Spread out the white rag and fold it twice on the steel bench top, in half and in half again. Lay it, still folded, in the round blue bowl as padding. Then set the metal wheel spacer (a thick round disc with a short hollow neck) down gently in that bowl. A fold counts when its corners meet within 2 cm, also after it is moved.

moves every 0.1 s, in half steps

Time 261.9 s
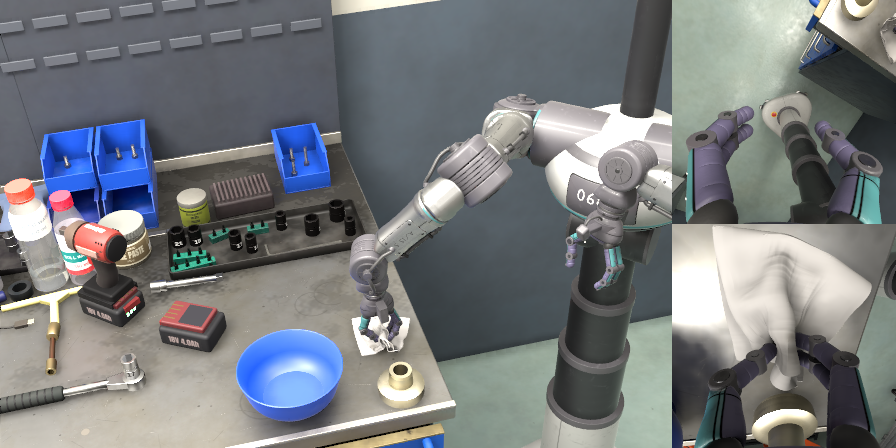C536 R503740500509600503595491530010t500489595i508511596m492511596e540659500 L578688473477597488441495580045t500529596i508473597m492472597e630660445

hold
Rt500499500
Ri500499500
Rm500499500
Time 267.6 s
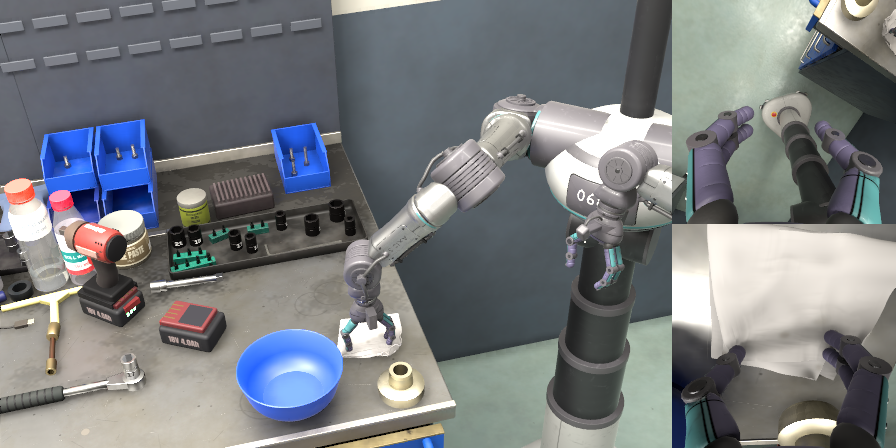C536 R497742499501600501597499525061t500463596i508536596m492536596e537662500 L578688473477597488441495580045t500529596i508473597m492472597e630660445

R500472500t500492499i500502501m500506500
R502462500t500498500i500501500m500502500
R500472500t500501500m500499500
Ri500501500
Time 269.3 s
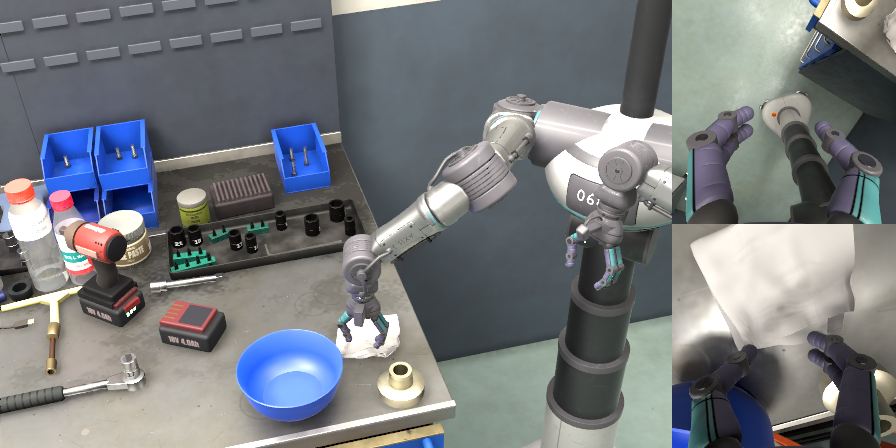C536 R495737495497600501597503477036t500476596i508522596m492523596e541662498 L578688473477597488441495580045t500529596i508473597m492472597e630660445

R497502494500524502500i500502500
R497504494500520502500m500502500
R497512494500520502500
R497520494500518502500
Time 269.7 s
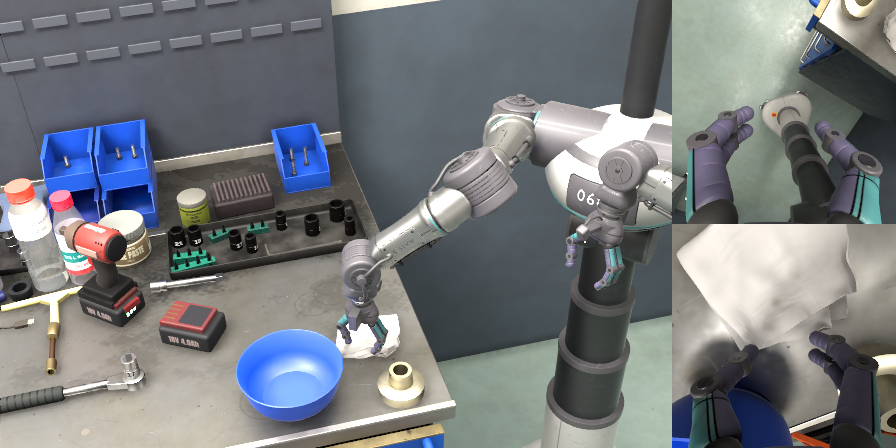C536 R494738493496600502593504463037t500475596i508524596m492523596e542664498 L578688473477597488441495580045t500529596i508473597m492472597e630660445

R497524496498512502500
R500528500
R500518502
R500506500
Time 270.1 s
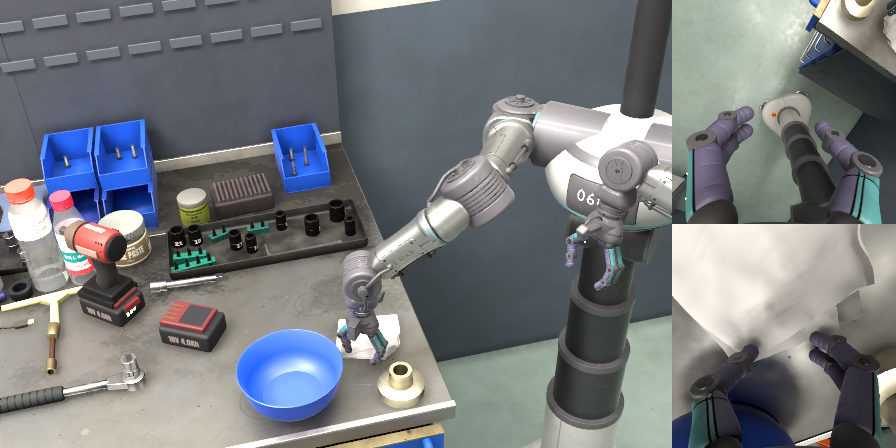C536 R494743493495600502590505456037t500475596i508524596m492524596e541668498 L578688473477597488441495580045t500529596i508473597m492472597e630660445

Ri500500501
hold
Rt500498500i500502501m500502500
Ri500503502
R496502503500498500500i500504502
Rt500497501i500505502m500503501
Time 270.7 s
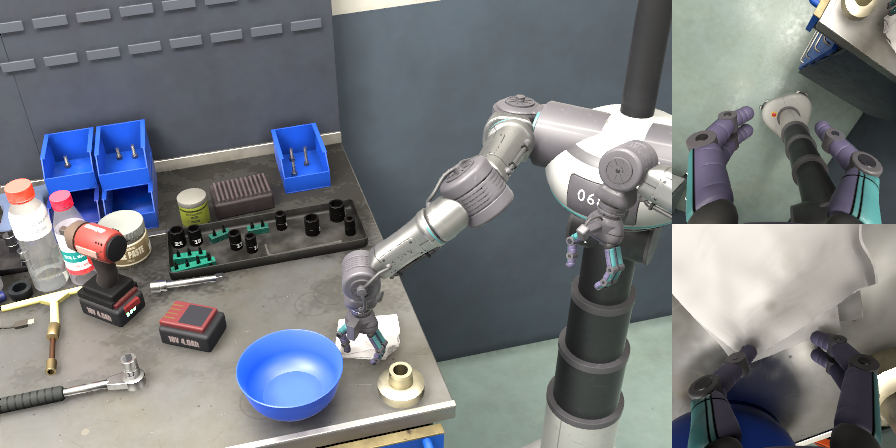C536 R494743493496600502590504457040t500474596i508525597m492525596e540668498 L578688473477597488441495580045t500529596i508473597m492472597e630660445

R496504501500498500500t500498500m500502500
R496504501500496500500t500497500i500507501m500503500
R496504503t500499500i500506501
R496504503500498500500t500497500i500508501m500503500
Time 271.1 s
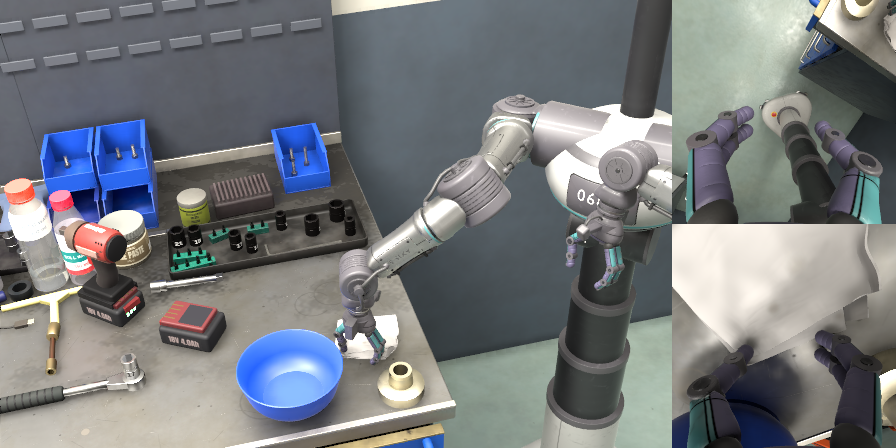C536 R493743493496600501591504458046t500471596i508528597m492528597e540668498 L578688473477597488441495580045t500529596i508473597m492472597e630660445

R496504503500498500500t500499500i500506501m500502500
Rt500496500i500509500m500504500
R498504500500496500500t500498500i500507500m500502500
R496504501t500496500i500509500m500504500
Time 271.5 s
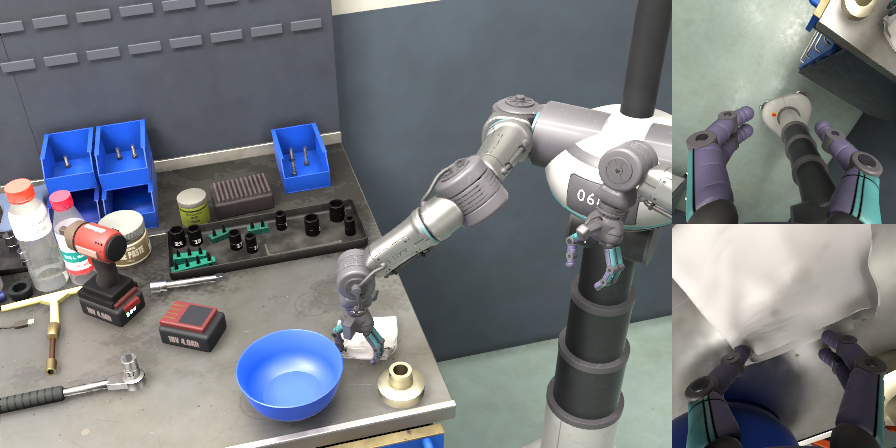C536 R492743493497600501592503460053t500468596i508533597m492531597e539668499 L578688473477597488441495580045t500529596i508473597m492472597e630660445

Ri500508500
Rm500502500
Ri500503500
hold
Ri500498500
R500502502502498502500t500497500i500499500m500503500
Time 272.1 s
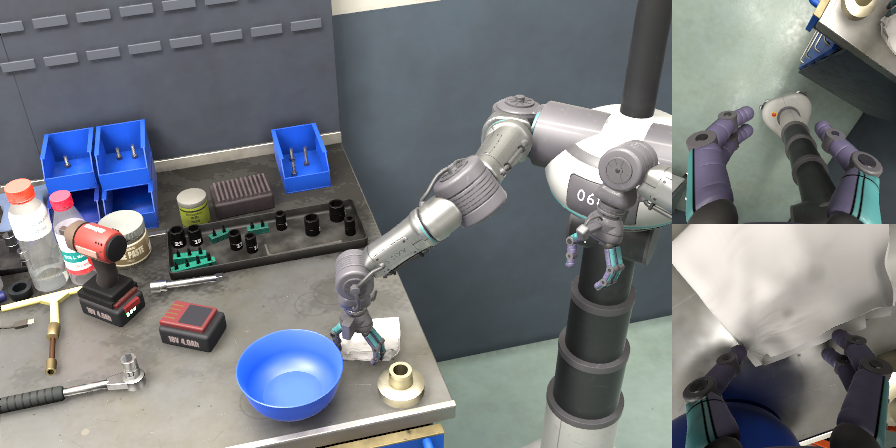C536 R492743493497600501592503460059t500466596i508540596m492533597e538668499 L578688473477597488441495580045t500529596i508473597m492472597e630660445

R500500502506498509500
R502496500507500517500i500498501
R504496499507500521500i500497501
R504496499509500521500t500502500i500496501m500498500e529494489
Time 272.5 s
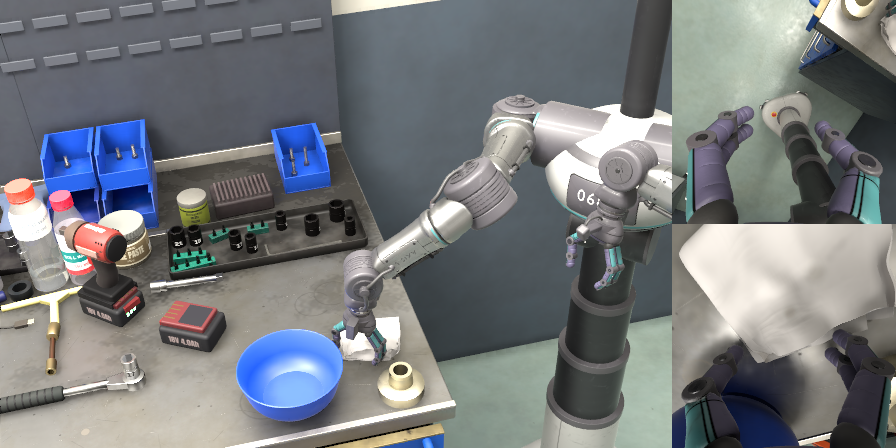C536 R492742493487599505591514461063t500463596i508540596m492536597e543668497 L578688473477597488441495580045t500529596i508473597m492472597e630660445

R502498500506502515500t500501500i500497501m500499500
R504502499504502510500t500505500i500494501m500496500
R504504499503504508500t500499500i500496501m500499500e512502496
R504504499505504507500t500502500i500494501m500496500
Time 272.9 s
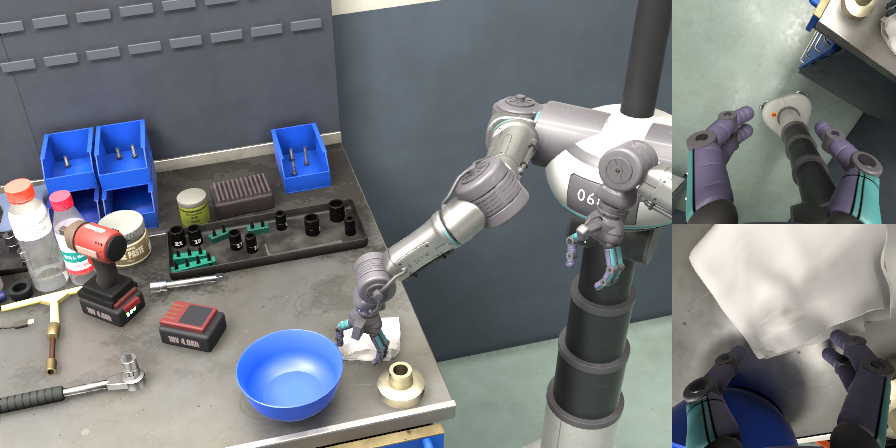C536 R493741493480598509589522459058t500466596i508538596m492533597e546667496 L578688473477597488441495580045t500529596i508473597m492472597e630660445

R504504499505504507500i500492501m500496500e508502497
R504506499503504508500t500502500m500495500
R506506499503504508500t500502500i500493501m500495500e508502497
R506506501503504508500t500504500i500494501m500495500
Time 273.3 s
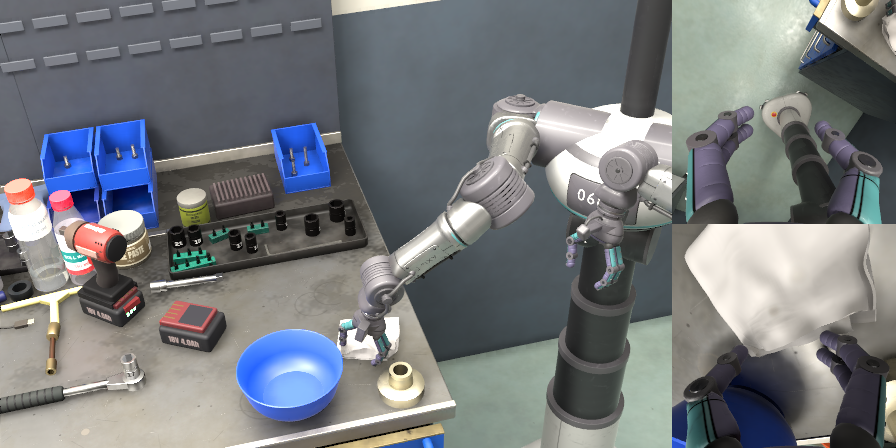C536 R494742493476596512586527457051t500467596i508530596m492529597e548667495 L578688473477597488441495580045t500529596i508473597m492472597e630660445

R504504501503506508500t500507500i500494501m500495500
R504504499503506506500t500504500i500495501m500495500e510500498
R504504499503504506500t500505500i500496501m500496500
R504504499503504508500i500497501m500495500e506498499
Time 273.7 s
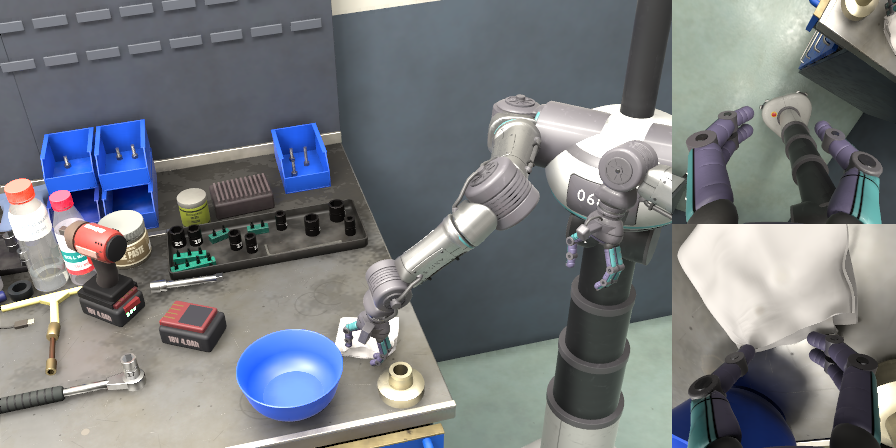C536 R495742492473595515583531454038t500473596i508521596m492523597e550667495 L578688473477597488441495580045t500529596i508473597m492472597e630660445

R506502499503504508500t500505500i500498501
R504502499503504506500t500505500
R502502502t500502500i500500501
R502502502500500500500t500509498i500494499m500493498
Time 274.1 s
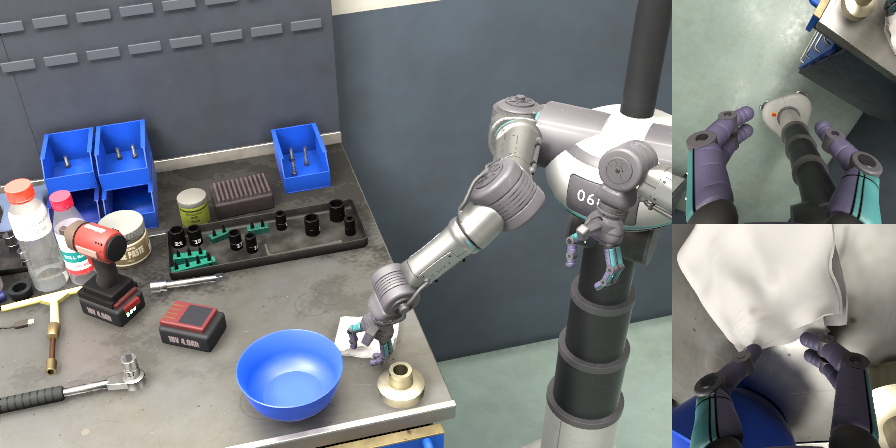C536 R496742492470594518581535453029t500478596i508517596m492520597e551667494 L578688473477597488441495580045t500529596i508473597m492472597e630660445

R500502502494500491500t500516495i500489497m500487496e477484508
R498504502489500480500t500518494i500488497m500485496
R496504501486500476500t500510497m500490498e447478521
R498502500486500476500t500490504i500510503m500509503
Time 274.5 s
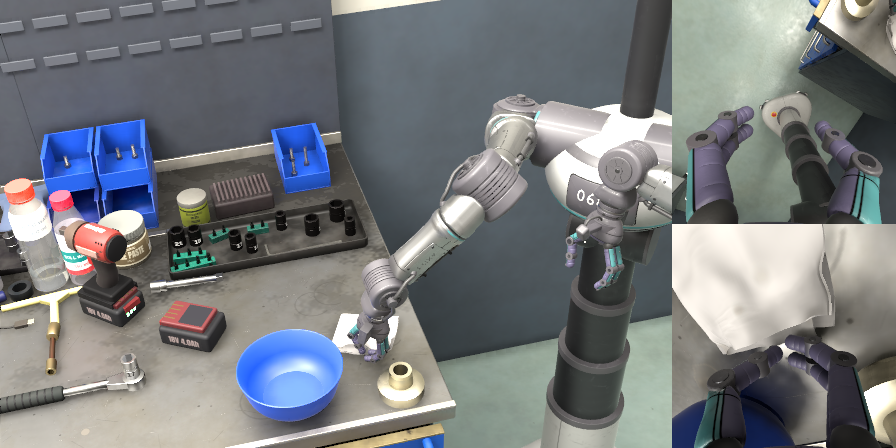C536 R495743492481598511584522451000t500494591i508505593m492506593e544664497 L578688473477597488441495580045t500529596i508473597m492472597e630660445

R498502500486500476500t500487505
R498502502489500480500
R500502502494500489500i500508502
Ri500508501
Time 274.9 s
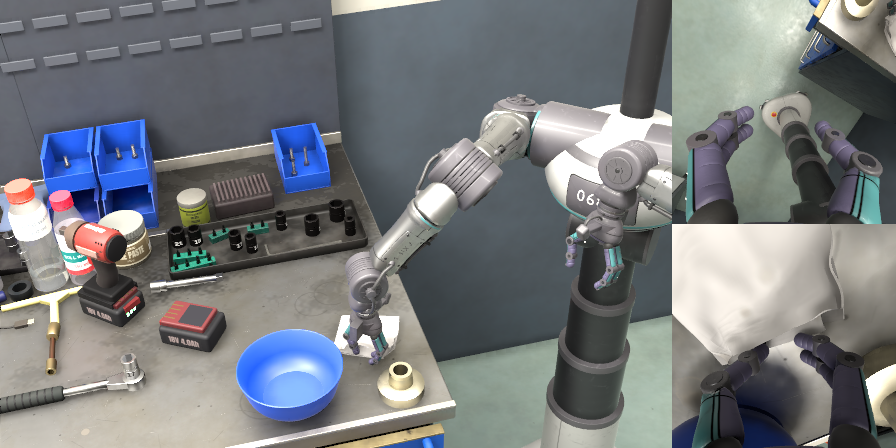C536 R495743492495600503586506450021t500483596i508513595m492517597e536662501 L578688473477597488441495580045t500529596i508473597m492472597e630660445

Rt500498500i500508502
R500500500t500497500i500509502
Ri500509502
hold
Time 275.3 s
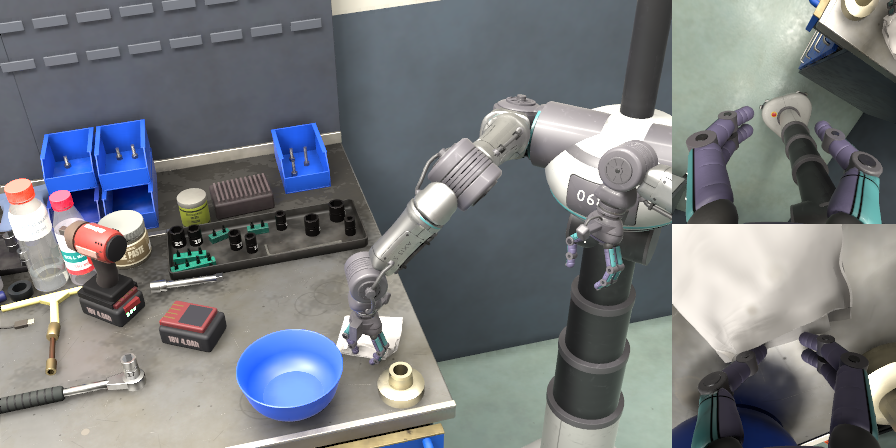C536 R495743492495600503586506450026t500481596i508518596m492518597e536662501 L578688473477597488441495580045t500529596i508473597m492472597e630660445

Rt500500501
Rt500501500
R500500502502502502500t500498500i500509501m500503500
R501500504506510509500i500509501
R503498504511518517500i500508501
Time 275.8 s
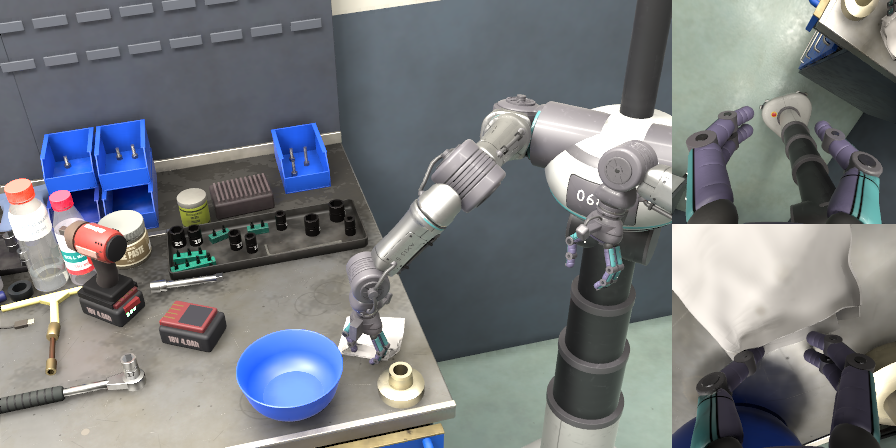C536 R495743493491599506583510446031t500479596i508522597m492520597e538662500 L578688473477597488441495580045t500529596i508473597m492472597e630660445

R503498504513522520500
R501500504510520515500i500504501
R501502504498512500500
R498506502488504488500i500504501
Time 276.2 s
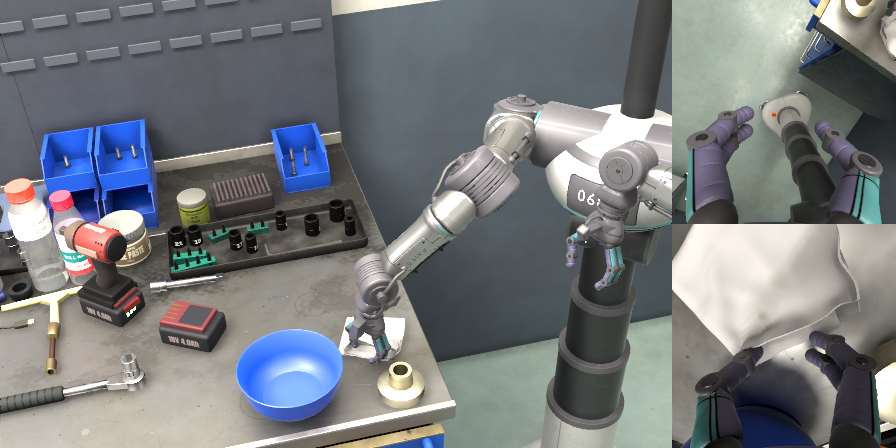C536 R495742493486598511576517437032t500479596i508524597m492521597e542663498 L578688473477597488441495580045t500529596i508473597m492472597e630660445

R496508503485500482500t500505499i500498500m500497499
R498506502487500482500t500506499i500497500m500496499
R498506502492500489500t500503500m500498500
R496504503497498496500t500496500i500499500m500503500
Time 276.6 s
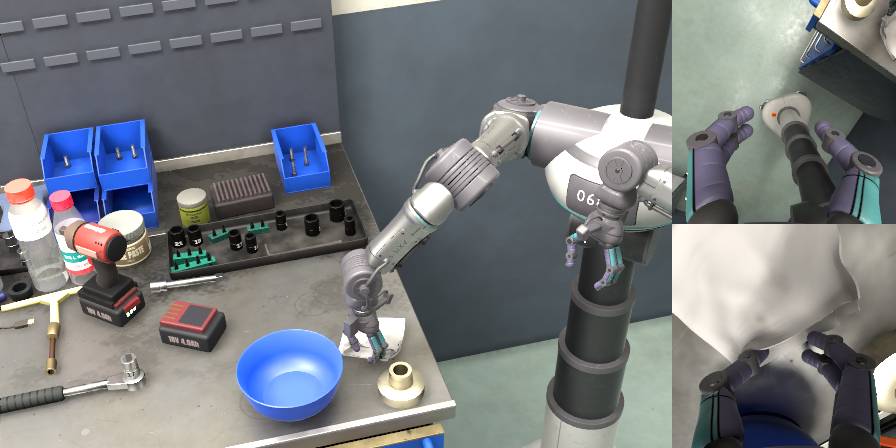C536 R495743494498600501577502437026t500483595i508522596m492518596e536662501 L578688473477597488441495580045t500529596i508473597m492472597e630660445

R497502505t500492501i500502500m500506501
R497502505500496500500t500496500i500499500m500503500
R496502503t500494500i500503500m500504500
R496502503t500497500i500502501
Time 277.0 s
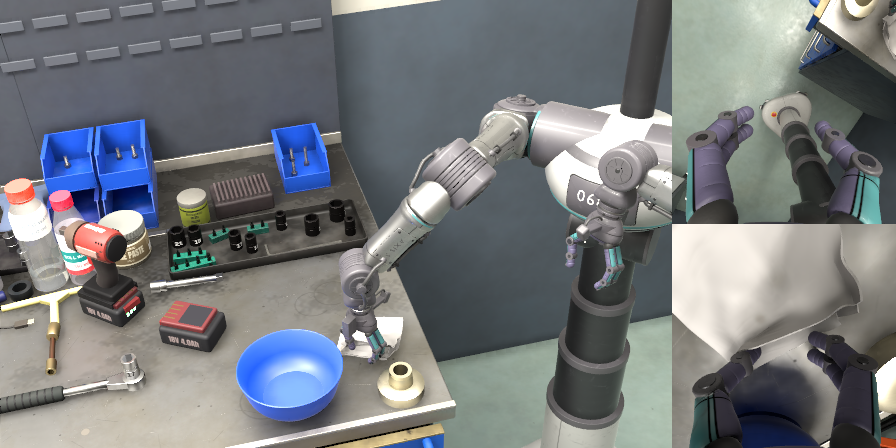C536 R494743494499600501579501438034t500477596i508523596m492522596e534662502 L578688473477597488441495580045t500529596i508473597m492472597e630660445

R496500503500496500500t500494500i500506501m500505500
R496500503t500498500i500503501m500502500
R496502503t500495500i500507500m500505500
R496502503500498500500t500498500i500505500m500502500
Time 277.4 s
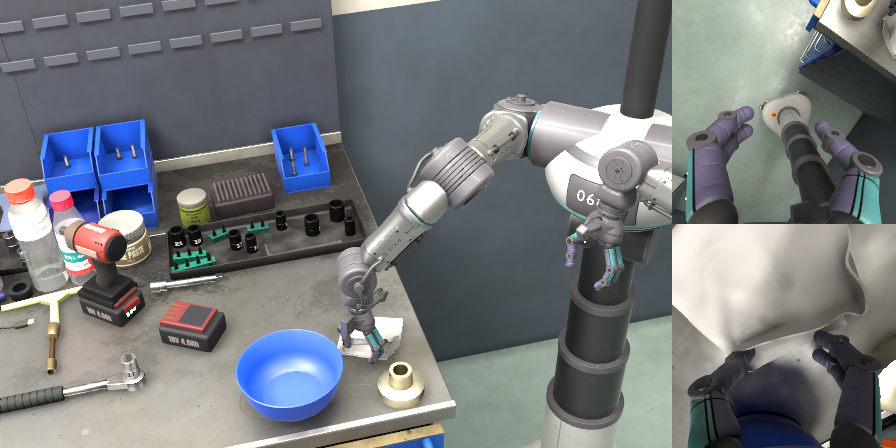C536 R493743495499600501580501440044t500472596i508528597m492527596e534662503 L578688473477597488441495580045t500529596i508473597m492472597e630660445

R496502503500496500500t500496500i500508500m500505500
R496502503t500497500
Ri500506500
hold
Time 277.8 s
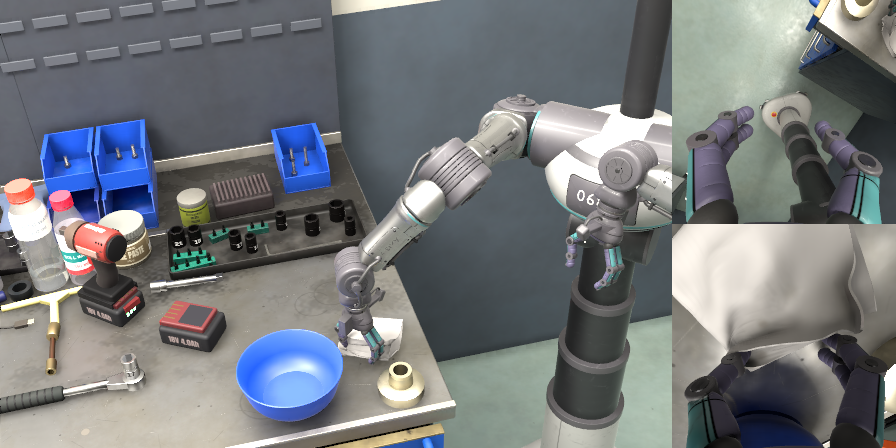C536 R493743495500600500581501441052t500469596i508533596m492531596e533662503 L578688473477597488441495580045t500529596i508473597m492472597e630660445

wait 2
R502498500i500501500
R504490499t500497500i500503500m500502500
R504478497
R504466497i500501500
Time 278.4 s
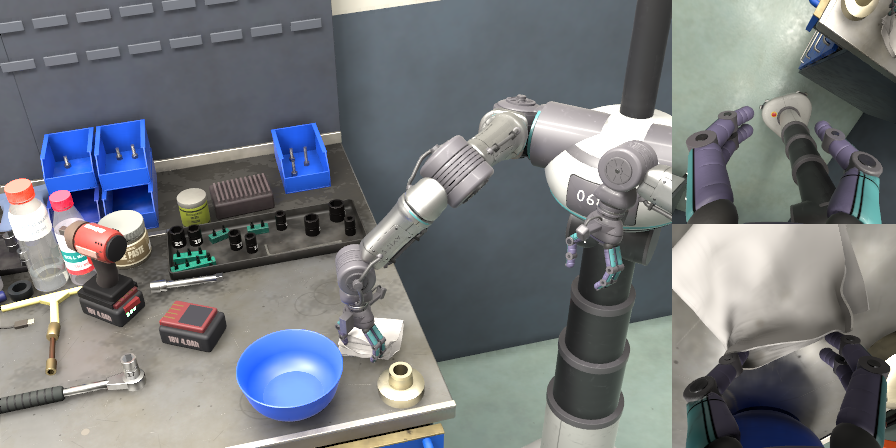C536 R493741494500600501581501441055t500467596i508535597m492532597e534661503 L578688473477597488441495580045t500529596i508473597m492472597e630660445

R504458499i500498500
R502456500
R502458498
R500472500
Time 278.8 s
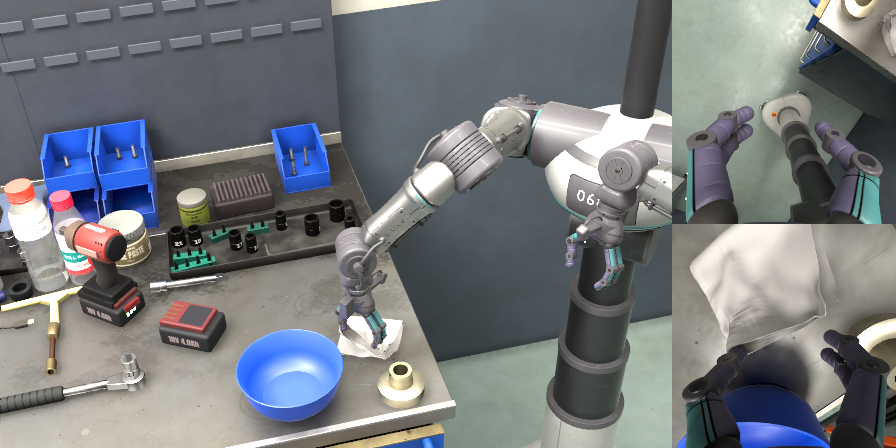C536 R494732494499600501581501441056t500466596i508534596m492533596e537655503 L578688473477597488441495580045t500529596i508473597m492472597e630660445

hold
R500498500500498500500
hold
hold
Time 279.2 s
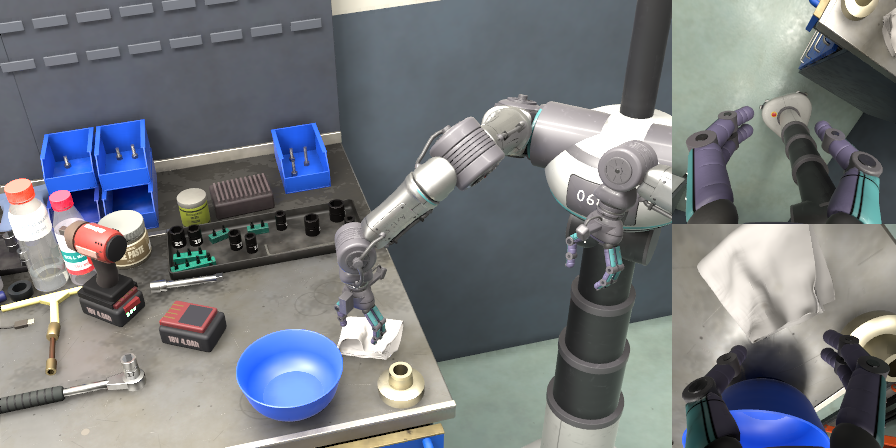C536 R494731494499600501581501442056t500466596i508534596m492533596e537654503 L578688473477597488441495580045t500529596i508473597m492472597e630660445

hold
R502502502503498504500t500502500i500498500m500498500
R504504501506494509500t500505500i500494500m500494500
R506506501506492511500t500508500i500491500m500491500
R506506501504492510500t500510500i500489500m500489500e510496496
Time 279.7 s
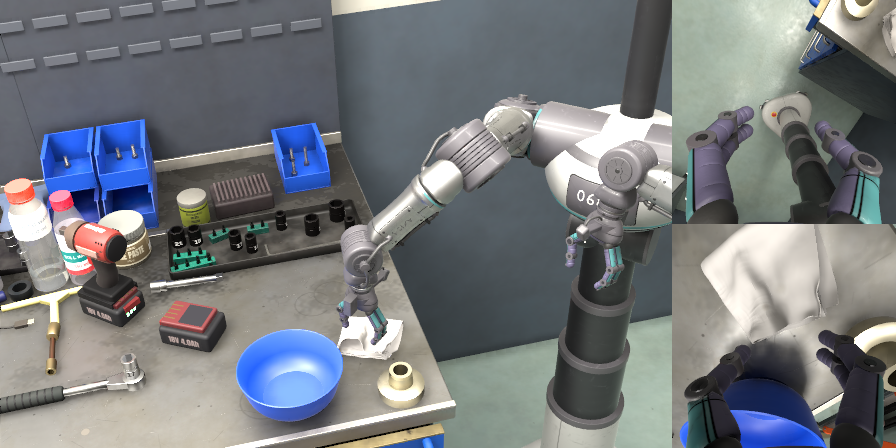C536 R494731494495600503583506444049t500469596i508530596m492529596e540654501 L578688473477597488441495580045t500529596i508473597m492472597e630660445

R504506501506492509500t500508500i500489500m500488500
R504504501506492509500t500506500i500489500m500490500
R506504501506492509500t500505500i500495500m500495500
R504504501506492509500t500505500i500495500m500496500
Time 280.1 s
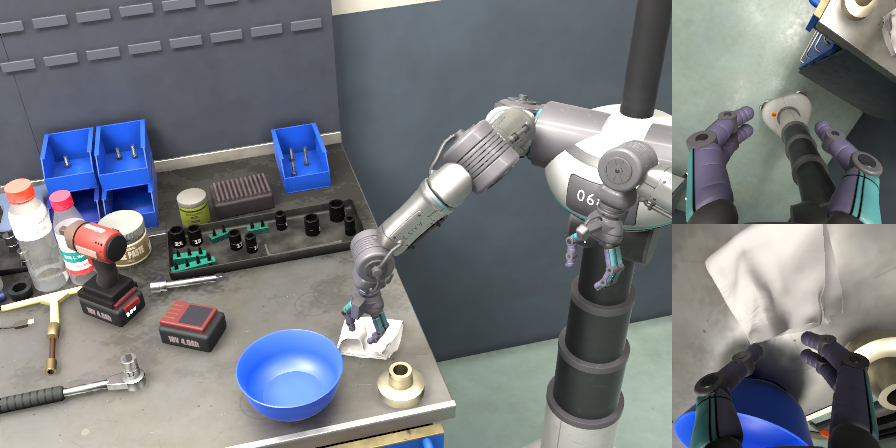C536 R495733494487599507585515450026t500479596i508517597m492516597e543654500 L578688473477597488441495580045t500529596i508473597m492472597e630660445

R504506501506492509500t500505500
R504506501506492509500t500501500i500499500m500499500
R504504501504492510500t500506498i500495499m500495499
R505504503503494508500t500501500i500499500m500499500
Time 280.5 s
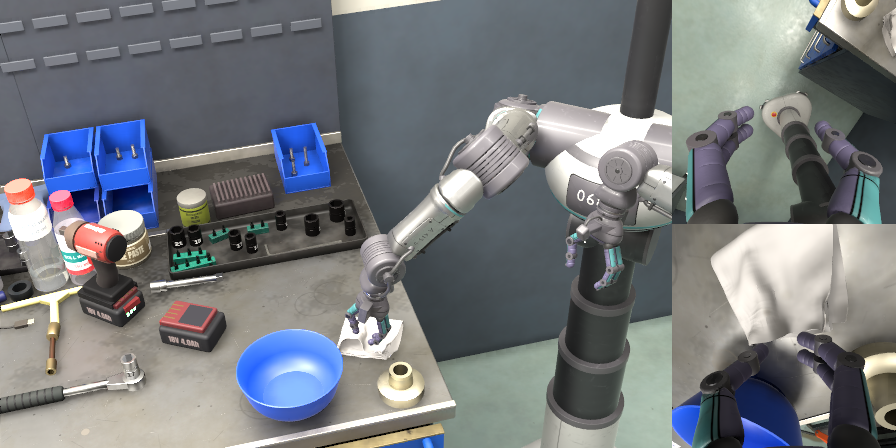C536 R496734495480597510587523456019t500483596i508514596m492514596e546655498 L578688473477597488441495580045t500529596i508473597m492472597e630660445

R504506501503494506500t500503500i500498500m500498500
R504508501505494507500t500500501i500501501m500502501
R504514501506494509500
R504522501506494509500i500501500e503512495
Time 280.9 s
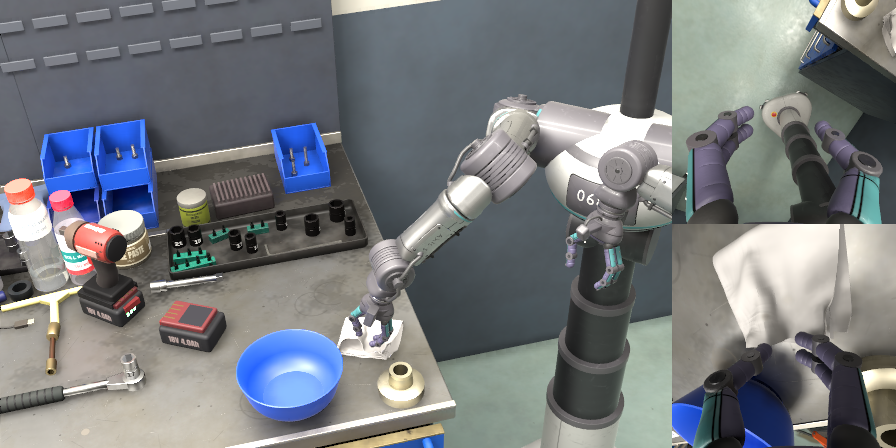C536 R497736495474596512587529461017t500485596i508514597m492514597e548657497 L578688473477597488441495580045t500529596i508473597m492472597e630660445

R502530502e490514500
R500534500500498498500t500499500i500501500m500501500
R498524500494498485500
R496510501488496474500i500501500
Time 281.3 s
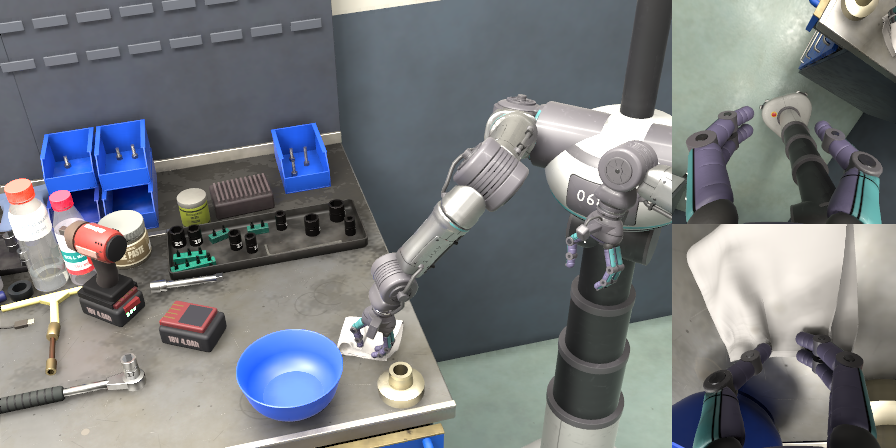C536 R497742495476596511589527463018t500485596i508514597m492514597e544659498 L578688473477597488441495580045t500529596i508473597m492472597e630660445

R494504503486496466500m500502500
R494504503486496466500t500499500i500503500m500503500
R494504501490496477500t500497500i500506500m500506500
R496502501496494490500t500498500i500505501m500505501
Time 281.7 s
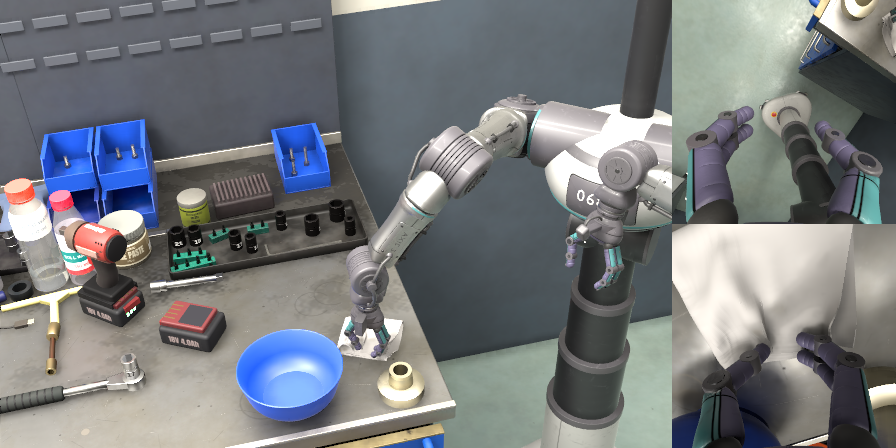C536 R496743495497600501593504464020t500484596i508515596m492515596e533658504 L578688473477597488441495580045t500529596i508473597m492472597e630660445

R496500501500494498500t500494500i500508501m500508501
R496500501500494498500t500496500i500506501m500506501
R494502501500494498500t500493500i500509500m500509500
R494502501500496498500m500506500
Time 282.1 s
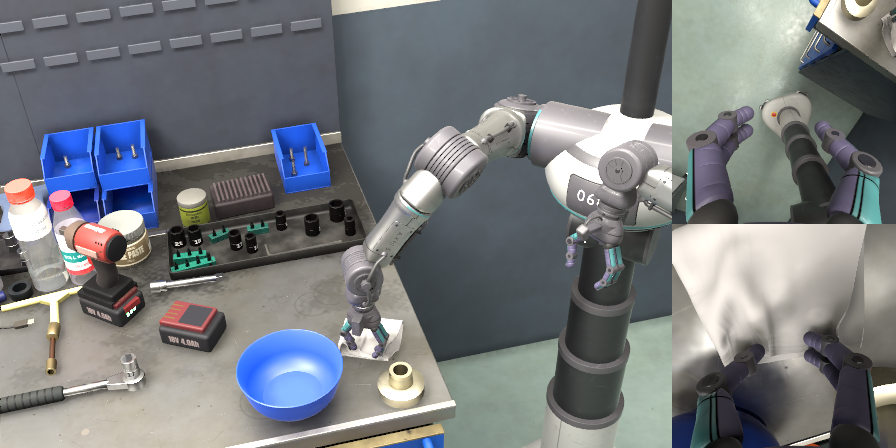C536 R495743495498600501595502468030t500479596i508520596m492521597e532659505 L578688473477597488441495580045t500529596i508473597m492472597e630660445

R494500501500496498500t500492500i500509500m500509500
R494500501500494498500
R496502501500494498500t500491500i500510500m500509500
R496502501500494498500m500507500
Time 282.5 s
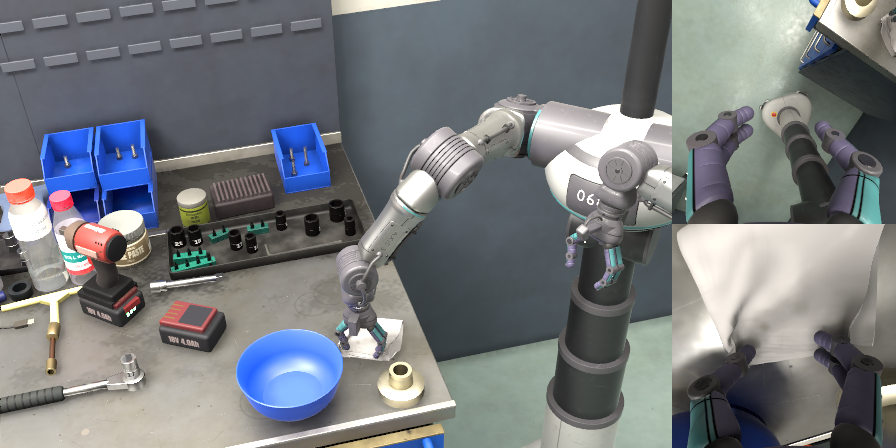C536 R494743496500600501596500471043t500473596i508527596m492527597e530659506 L578688473477597488441495580045t500529596i508473597m492472597e630660445

R494500501t500491500i500510500m500509500
R494500501500496498500
R494500501498494498500t500492499i500509499m500507499
R496500501m500503499
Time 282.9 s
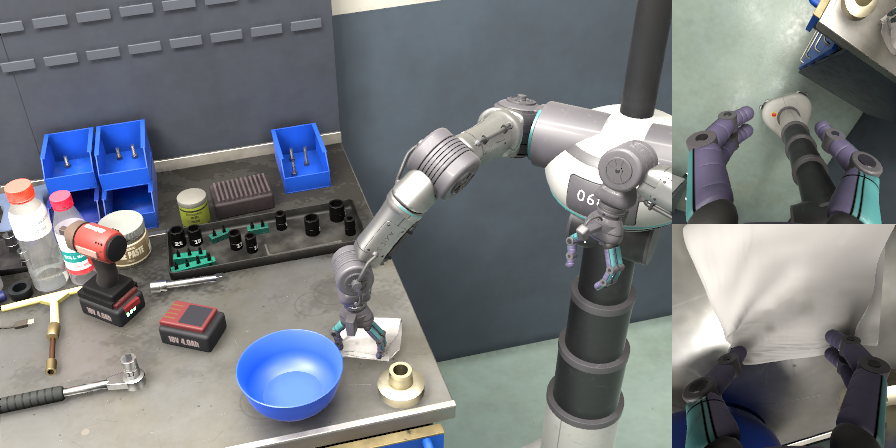C536 R493743496501600500597499475058t500466596i508535596m492536597e529660506 L578688473477597488441495580045t500529596i508473597m492472597e630660445

R496500501500496500500i500504500m500498500
Rt500494500i500505500m500499501
R500494502500500500500t500493500i500505500m500501501
R500486502i500504500
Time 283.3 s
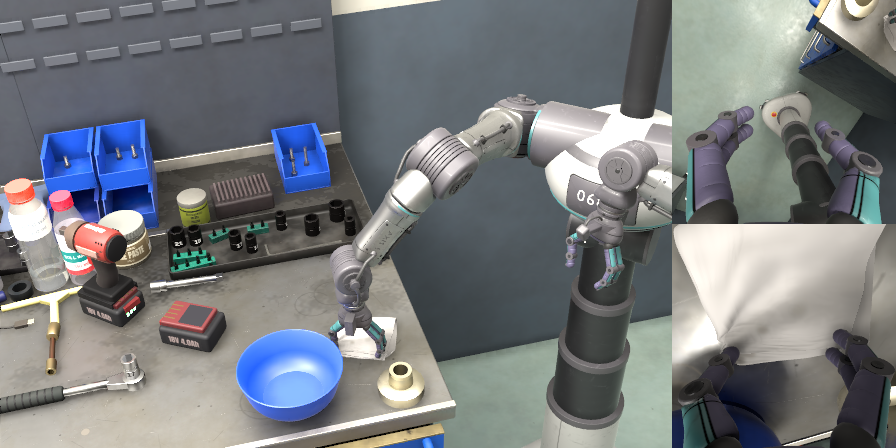C536 R492743496501600500597499477069t500459595i508541596m492537597e529660507 L578688473477597488441495580045t500529596i508473597m492472597e630660445

R500474500t500497500i500501500m500502500
R502462500t500503501i500497501
R502454500t500504501i500496501
R500456500
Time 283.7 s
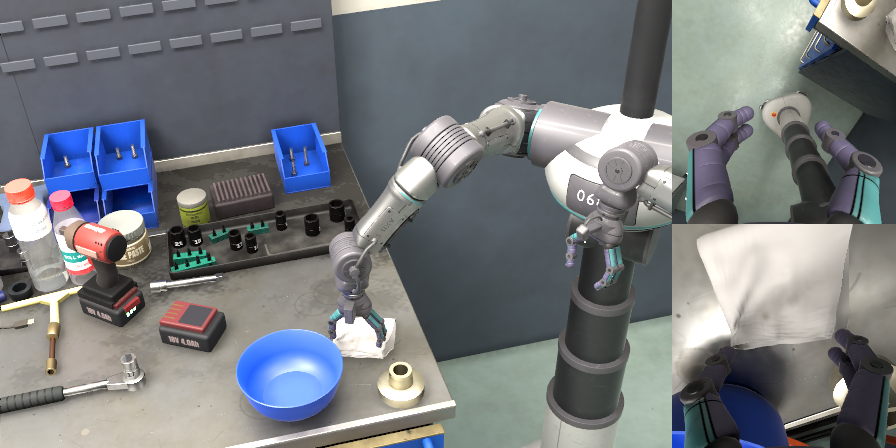C536 R492737496501600500597499477071t500458596i508542596m492538597e531654507 L578688473477597488441495580045t500529596i508473597m492472597e630660445

R498472500t500502500i500498500
hold
Ri500499500
hold
R502502500i500498500m500498500
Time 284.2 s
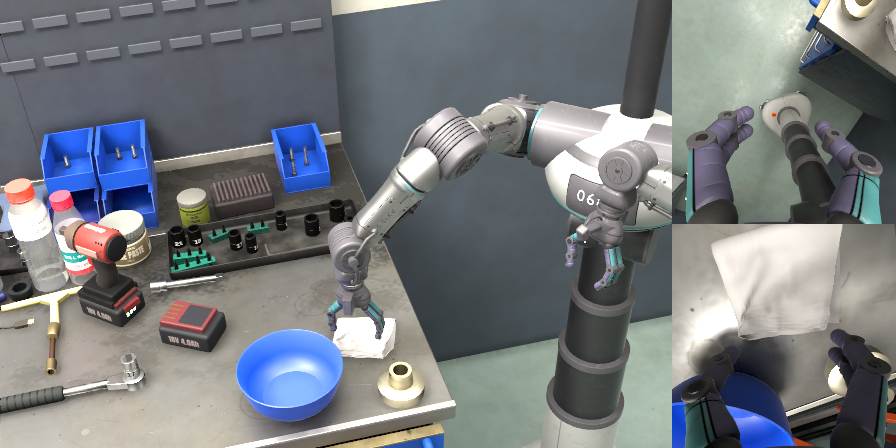C536 R492732496501600500597499477067t500461596i508539597m492538597e532652507 L578688473477597488441495580045t500529596i508473597m492472597e630660445

R510504500500498500500t500504500i500495500m500495500
R518508501500494502500t500507500i500492500m500492500e502492502
R522510501500494502500t500510500i500495500m500495500
R522512501500494502500t500508500i500495500m500495500
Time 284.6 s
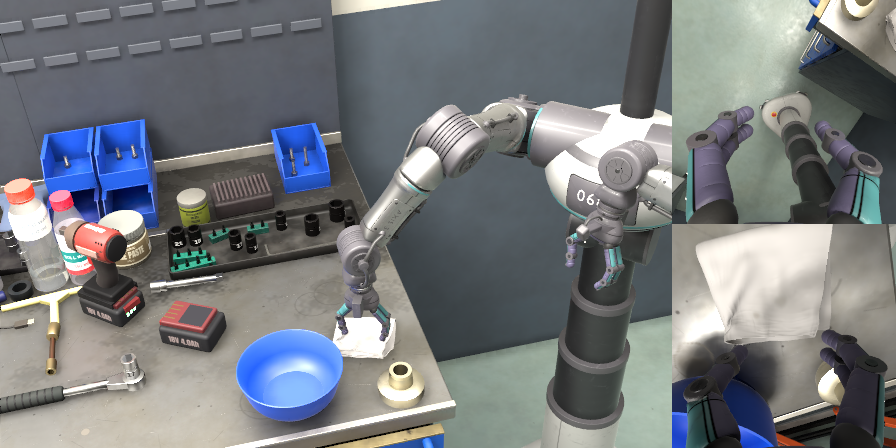C536 R496734496500600500598500480052t500468596i508532597m492532597e532651507 L578688473477597488441495580045t500529596i508473597m492472597e630660445

R522512501500494500500t500502500i500495500m500495500
R522510501500494500500
R520510501500494502500t500496500i500499500m500499500
R520512501500494502500t500499500i500499500m500499500
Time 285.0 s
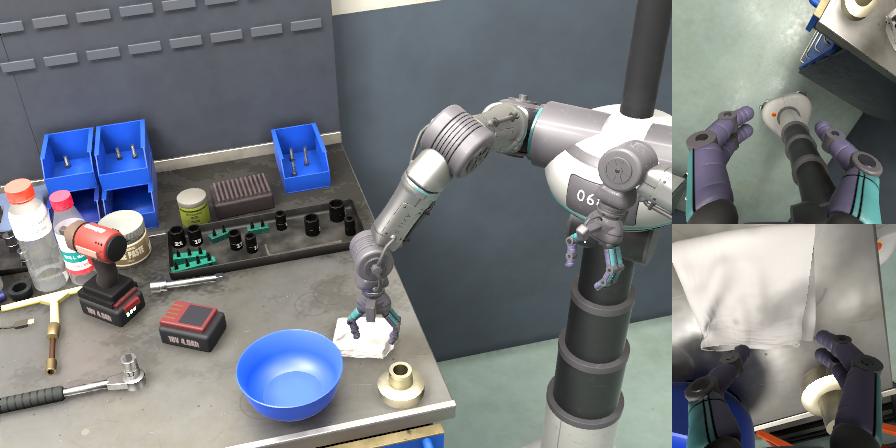C536 R501736496500600500599500485049t500468596i508528597m492528597e534650506 L578688473477597488441495580045t500529596i508473597m492472597e630660445

R518516499500494502500i500499500m500499500
R514520500t500509499i500493499m500493499
R508528501t500501500i500499500m500499500
R502530502t500503500i500499500m500499500
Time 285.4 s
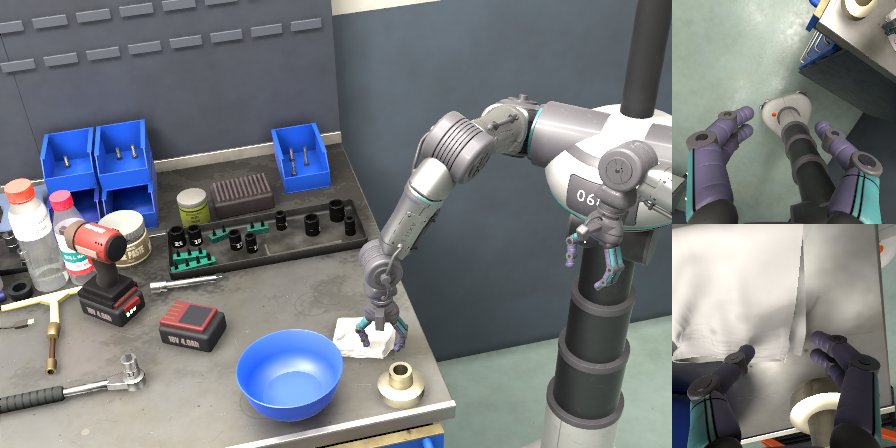C536 R503742496499600500599501487042t500472596i508525596m492525596e534652505 L578688473477597488441495580045t500529596i508473597m492472597e630660445

R498520500500500498500t500501500
R498506500i500499500m500499500
R496500501499500496500
R496500501t500507499i500494499m500494499
